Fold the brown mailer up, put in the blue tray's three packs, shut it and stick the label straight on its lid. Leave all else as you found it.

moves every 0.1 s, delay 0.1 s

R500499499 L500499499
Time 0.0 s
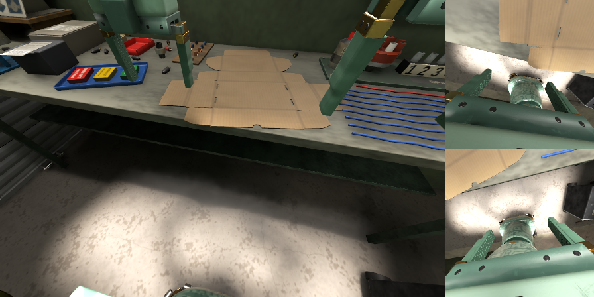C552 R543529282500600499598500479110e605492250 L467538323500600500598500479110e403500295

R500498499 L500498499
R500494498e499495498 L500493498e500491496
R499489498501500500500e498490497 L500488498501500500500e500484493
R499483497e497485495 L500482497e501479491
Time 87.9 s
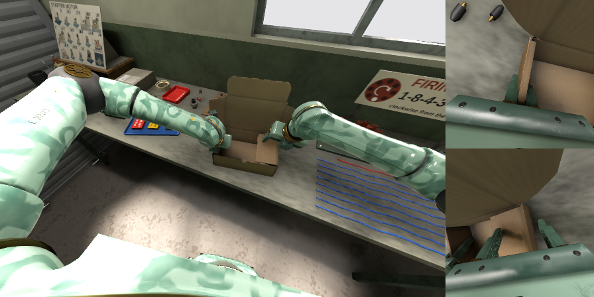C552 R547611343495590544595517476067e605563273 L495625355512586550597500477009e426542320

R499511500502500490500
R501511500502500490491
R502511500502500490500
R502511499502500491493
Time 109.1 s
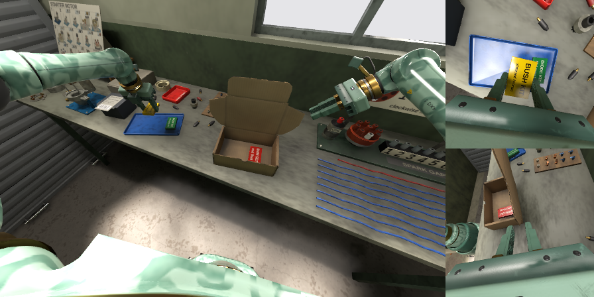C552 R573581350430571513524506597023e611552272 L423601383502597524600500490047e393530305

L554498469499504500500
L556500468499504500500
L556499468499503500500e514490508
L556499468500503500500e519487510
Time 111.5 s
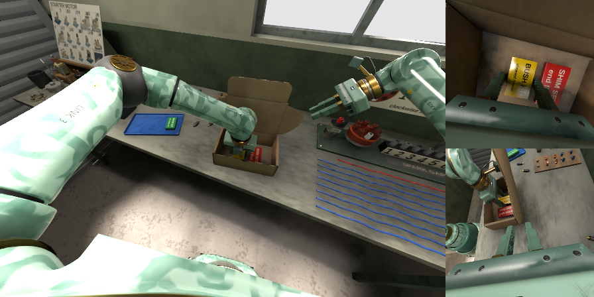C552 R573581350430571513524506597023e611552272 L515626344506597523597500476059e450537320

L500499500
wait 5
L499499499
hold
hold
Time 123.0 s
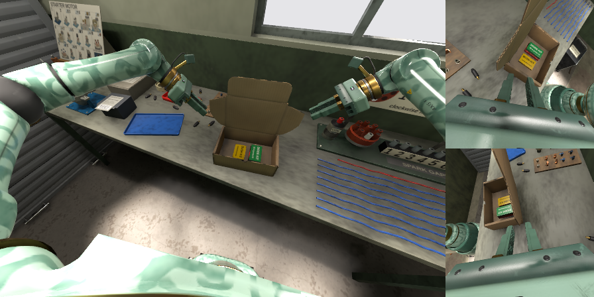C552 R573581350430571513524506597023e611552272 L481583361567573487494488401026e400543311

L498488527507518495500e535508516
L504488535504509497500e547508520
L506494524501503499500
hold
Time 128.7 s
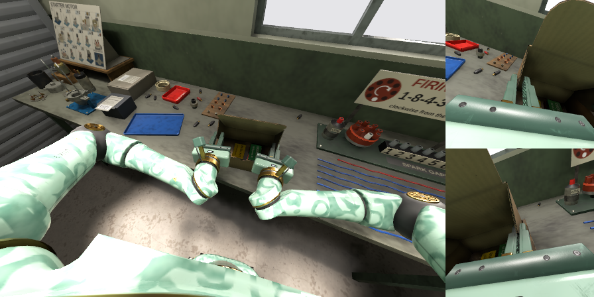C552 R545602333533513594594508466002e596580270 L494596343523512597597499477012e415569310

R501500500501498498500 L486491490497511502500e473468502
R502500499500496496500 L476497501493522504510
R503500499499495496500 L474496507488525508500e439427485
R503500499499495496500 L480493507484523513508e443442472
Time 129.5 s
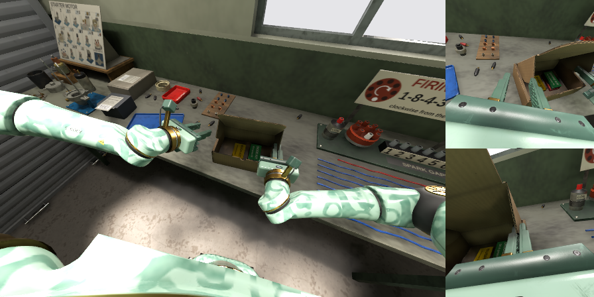C552 R546602333524513596597499476002e602573271 L482587343554554564574506433039e386527299

L496483504484513517500
L496485505487510515500
L495487506489508513500e531450496
L497486507489509513506e521477501
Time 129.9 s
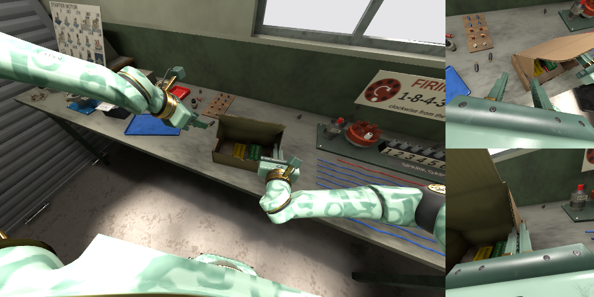C552 R546602333523513596597499477002e602574271 L480581345549578540559505419046e396501297

L502486505487515516500e515502512
L510485503486521518505e520513522
L519485502488524518500e531516528
L525486502490526517506e544513529
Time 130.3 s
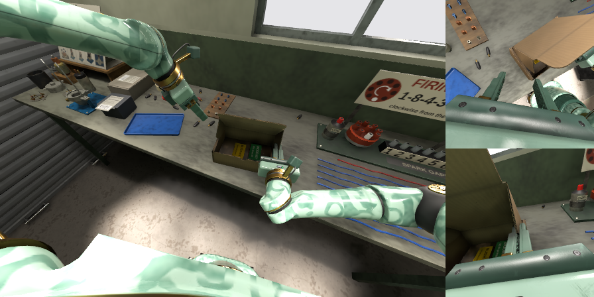C552 R546602333524513596597499476002e602573271 L482574348535593515537501407057e406504305

L527487503491527516500e552508525
L527487504491527515505e559508522
L528487504492527515500e564511518
R500500499 L529489503493525514500e565517514
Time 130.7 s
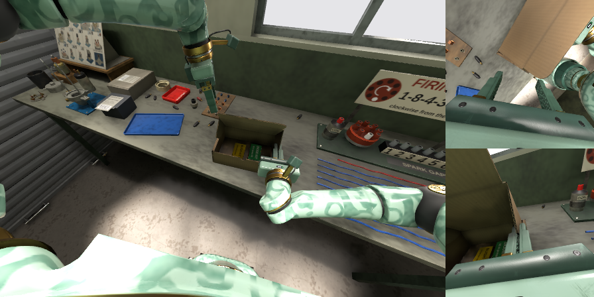C552 R546602333524513596597499476002e602574271 L494568349513599491499491400068e431508315

L533496500495519511500e560521509
L538504496497512507500e556522504
L543512491499505504500e548525500
L540517488500501502503e536528499
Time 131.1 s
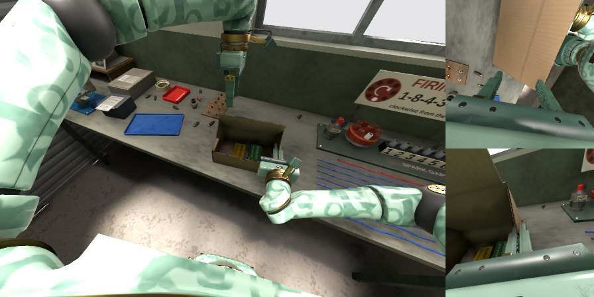C552 R546602333524512596597499476002e602574271 L509568349496598482475482405068e455518317

L521516486e512520502
L503513485e490511504
L495512486
L496515487
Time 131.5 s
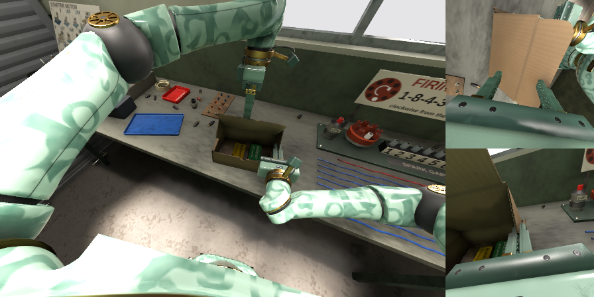C552 R546602333523512596597499476002e602574270 L517574343495598482476482405071e456524318

L497517489
L497519492
L498519496
L499518499
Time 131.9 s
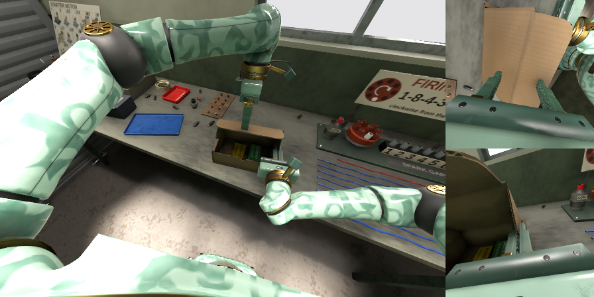C552 R546602333523512597597499477002e602574271 L516581339495598482476481405071e453528319

L500517501
L500515501503500499496
L500512502510500497500
L500509503515499496496
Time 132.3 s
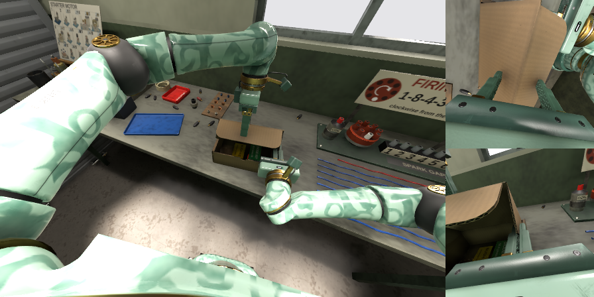C552 R546602333523512596597499477002e601574270 L516587339496599484475484404067e450531320

L500506504516499496500
L500505504515500496496
L500504504514500496500
L500503504513500497496
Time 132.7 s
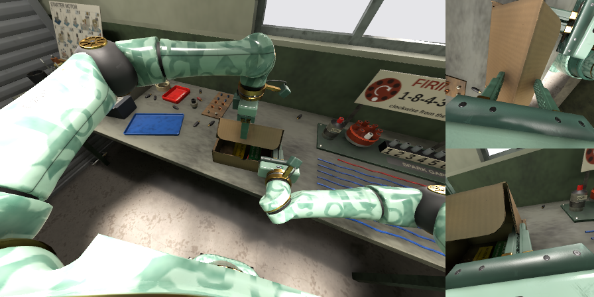C552 R546602333524512596597499476002e601574271 L517589340502600506475506403060e445531321

L500503503510500498500
L500502503507500498496
hold
L499501501502500500496
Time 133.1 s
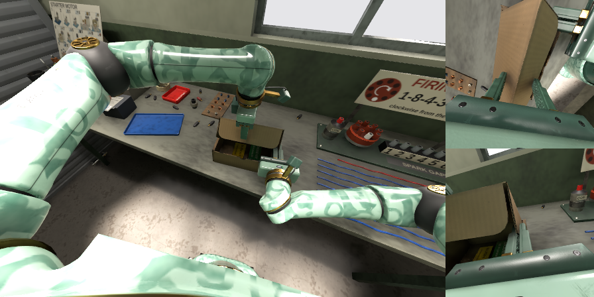C552 R546602333524512596597499476002e601574271 L517590341506598518476519405052e442532321

hold
L499501500500499500496
hold
L499501500500500500496
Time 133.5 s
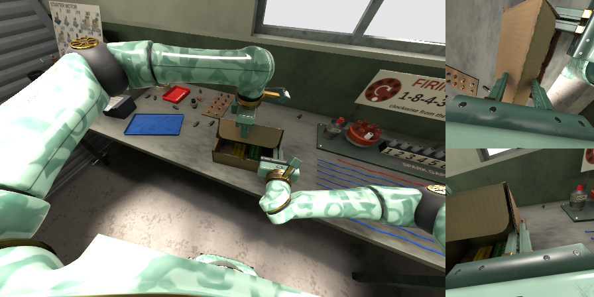C552 R546602333524512596597499476002e601574271 L517590341506598519476520405046e442531321

hold
hold
hold
R500499500500500500511
hold
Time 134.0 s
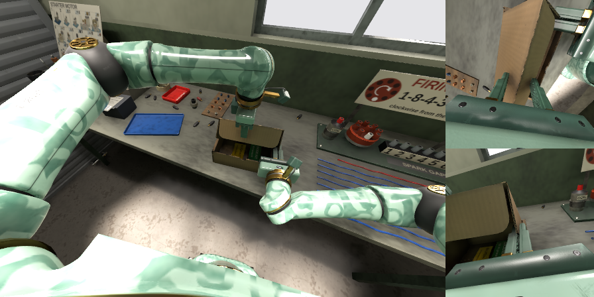C552 R546602333524512596597499476011e602574271 L517590342506598519476520405044e442531321

hold
hold
R500500499
R499500497501501500500
R497500492502501501500
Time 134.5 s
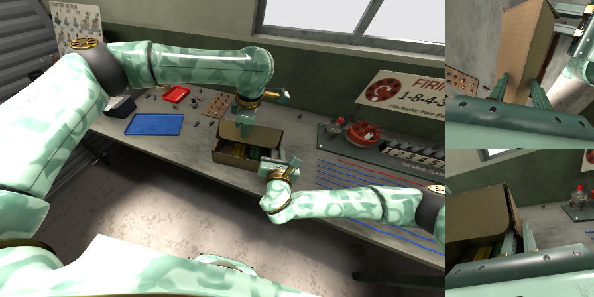C552 R546602333524512596597499476013e601574270 L517590342506598519475520405044e442531321

R494499480
R492497471e498515490
R492497471
R499497476e502515484
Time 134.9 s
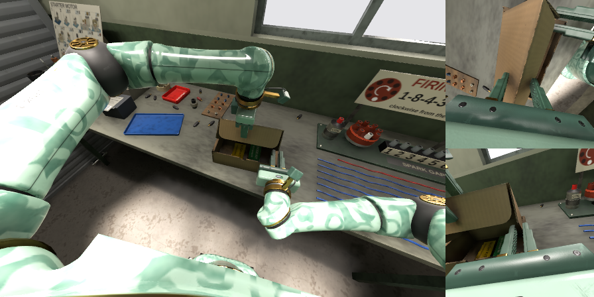C552 R543601323524511596597500476013e601580266 L517590342506598519475520405044e442532321

R519498482
R536499491497499500503 L499502500501500500500
R539496508488494501500 L497505499506501499500
R534492520479491503503 L495510497510502498500
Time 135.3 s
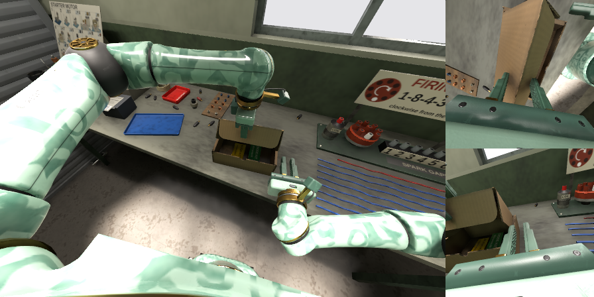C552 R555600320521518596598499479016e613572260 L517590341507597523475524406043e441532321

R530489523475490504500e538425490 L494513495513501497500
R526488520474490504503e529430485 L495515493515500496500
R520487515473493504500e518442487 L496516493516500496500
R514487511472496504500e508451494 L497516493515500496500
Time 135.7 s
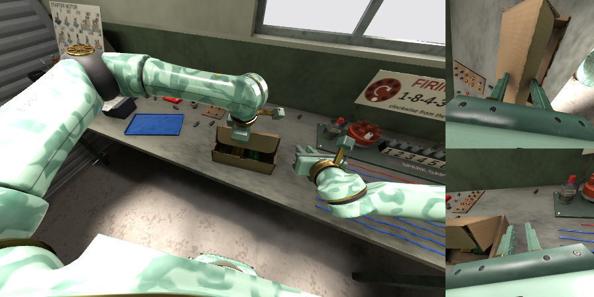C552 R566596328506553585600499493022e626544255 L515596339512590543476545414043e437535321

R507486508472498503500 L497515494514500496500
R503485505472500502505 L497514495513500496500
R502485503472500502500 L498512496510500497500
R502485502471500502503 L498509496504500499503
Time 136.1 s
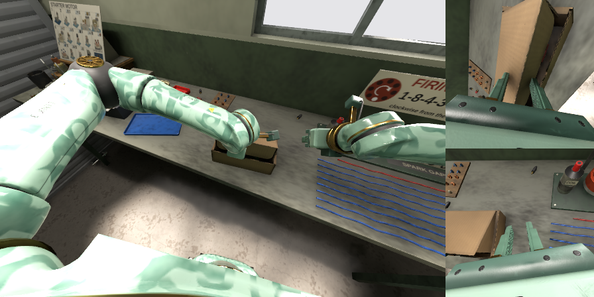C552 R568590331502582557600500496027e623528257 L514601336517579559479561424043e437540321

R502485501471501501500 L498506495493500502500
R500486500475501501500 L498504494483500505503
R498491499485500501500 L497504490478500507500
L496505486478500506519
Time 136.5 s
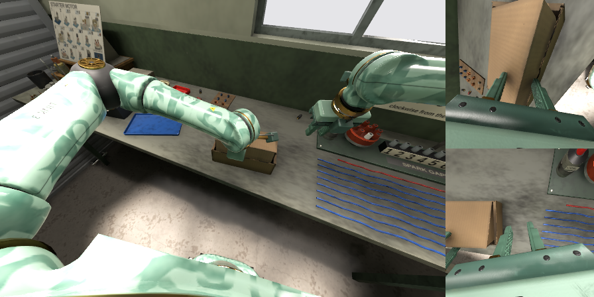C552 R569584331501596526600500496030e617519264 L514604334512590543476545414051e438539321

L496507484482500505500
L496509486487500503520
L497513488491500502500
L498513492494500502506
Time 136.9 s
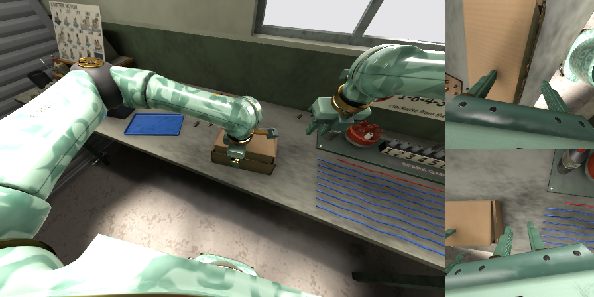C552 R569584331501597526600500496030e616519265 L512608328507597524474525407090e438540321

L499513496
L499512498498500501500
L500509498498500500500
L500505499
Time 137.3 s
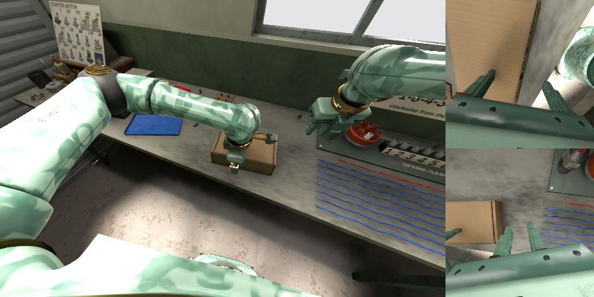C552 R569584331501597526600500496030e616519264 L512612327506598520474521406096e438543321

hold
hold
L497490500500500500488
L493478501500500500460
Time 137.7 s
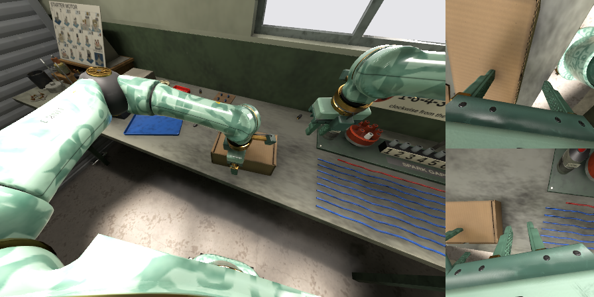C552 R569585331501597526600500496030e616519264 L511611327506598520473521406084e438542321

L485465504500500500460
L476460506501500500473
L463467511504500499500
L451479516507500498500
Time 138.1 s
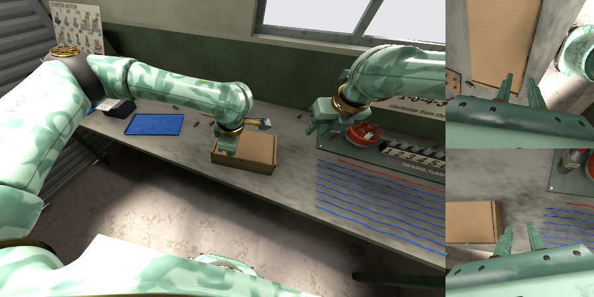C552 R569585331501597526600500496030e616519264 L501597330507597523474524407029e426533320

L442489519509499498500
R498498500499501500500 L438494520511499498500
R487491503495504501500 L437497521511500497500
R476483507491507502500 L436497521512500497500
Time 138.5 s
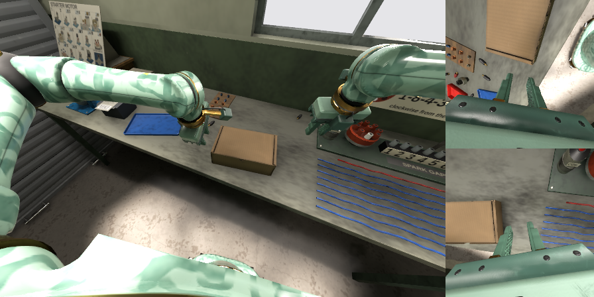C552 R567583332501597523600500493030e614518267 L476593338511592537475538411029e398535310

R469479509489509502500 L435497521512500497500
R468479509489510502500 L436497521512500497500
R469480508489510502500 L437497521512499497500
R471480507490509502500 L437496521512499497500
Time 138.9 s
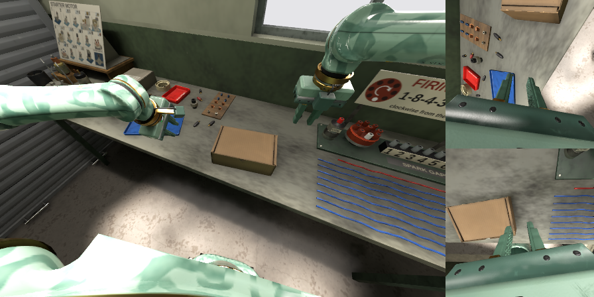C552 R554575335501600506598501479030e599510277 L449592347515584552478554419029e375539288

R481487504494505501500 L437496521511500497500
L436495520512500497500
L437495520512499497500
L437495520512499497500
